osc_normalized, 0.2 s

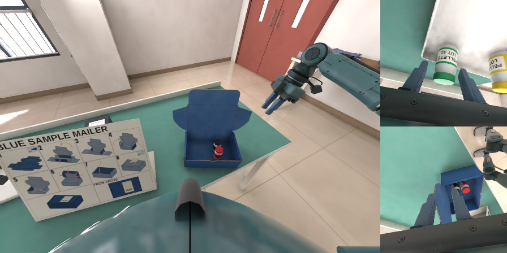R 533 -315 236, -2 33 -94, -100 3 3, 30. L 396 777 50, 48 40 -78, -64 77 0, 58. Base. Head 0 46. Camera 110 0 568, 70 0 -72, 0 -100 0

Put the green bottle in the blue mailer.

[0.000, 0.000, 0.000, 0.000, 0.000, 0.000, 0.45, -0.003, 0.003, 0.003, 0.000, 0.000, 0.000, -0.05, 0.000, 0.000, 0.000, 0.000, 0.000]
